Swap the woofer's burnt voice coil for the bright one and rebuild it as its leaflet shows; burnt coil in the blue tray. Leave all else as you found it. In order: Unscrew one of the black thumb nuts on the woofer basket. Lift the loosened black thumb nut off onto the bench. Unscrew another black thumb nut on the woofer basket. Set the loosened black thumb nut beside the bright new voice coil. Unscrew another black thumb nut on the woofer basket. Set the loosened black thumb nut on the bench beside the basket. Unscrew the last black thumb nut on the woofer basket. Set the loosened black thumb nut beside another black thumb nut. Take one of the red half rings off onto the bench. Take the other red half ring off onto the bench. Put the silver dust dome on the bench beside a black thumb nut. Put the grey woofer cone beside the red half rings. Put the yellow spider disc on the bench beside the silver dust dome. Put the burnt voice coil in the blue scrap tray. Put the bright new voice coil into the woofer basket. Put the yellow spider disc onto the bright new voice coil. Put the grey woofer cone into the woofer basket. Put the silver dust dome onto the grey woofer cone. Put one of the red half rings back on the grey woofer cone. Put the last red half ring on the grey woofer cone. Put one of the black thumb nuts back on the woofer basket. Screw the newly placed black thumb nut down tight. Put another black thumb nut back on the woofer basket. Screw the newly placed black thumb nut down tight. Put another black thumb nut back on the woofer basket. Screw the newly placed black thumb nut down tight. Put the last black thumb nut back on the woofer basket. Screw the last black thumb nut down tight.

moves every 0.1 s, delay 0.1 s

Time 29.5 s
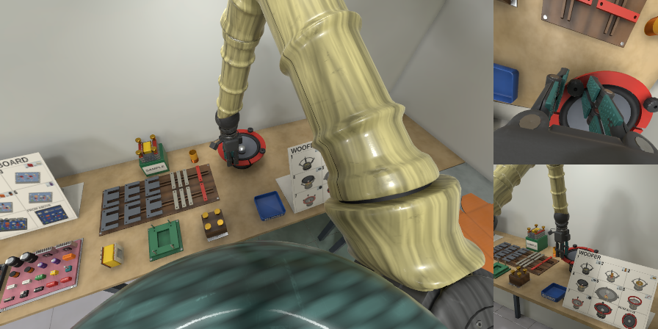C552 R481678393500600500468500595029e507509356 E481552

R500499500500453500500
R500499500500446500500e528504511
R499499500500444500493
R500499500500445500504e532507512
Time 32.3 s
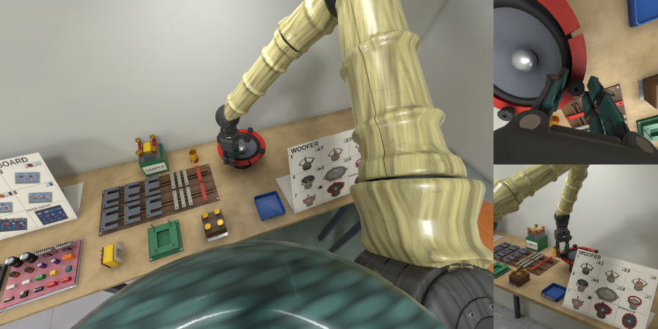C552 R481678393500600500458500409037e548522371 E481552

R500499499500554500500
R500500500500554500500
R499499500500555500500e467486489
R499499499500555500500
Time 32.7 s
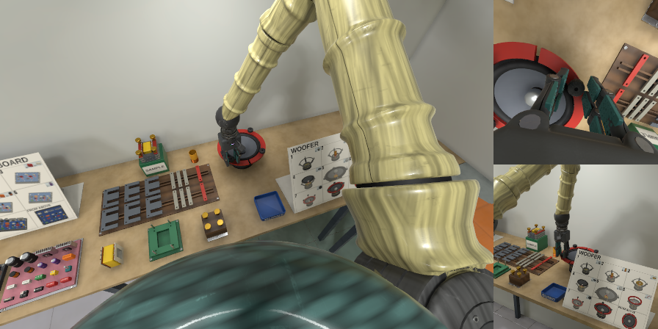C552 R481678393500600500405500470037e534515366 E481552

R500500499500554500500
R500500500500554500500
R499499500500554500500e472493489
R499499500500554500500
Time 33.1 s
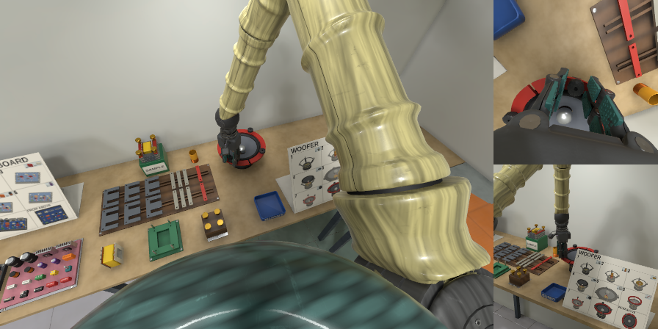C552 R481678393500600500420500560037e517510360 E481552

R500500500500551501500
R500500499500545501500
R500500499500521500483
R500500500500484499500
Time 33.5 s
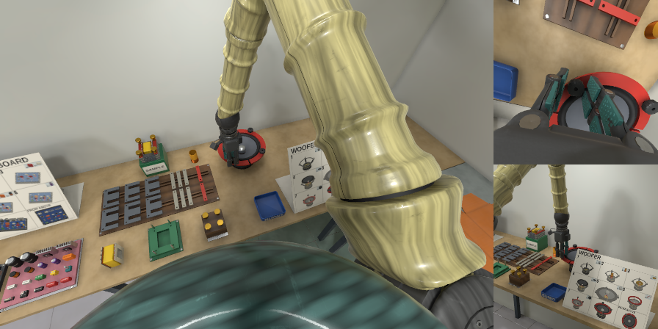C552 R481678393500600500468500595037e509509356 E481552

R500500500500458499500e521503509
R501500500500448500500
R501500501500446500500
R500500501500445500492
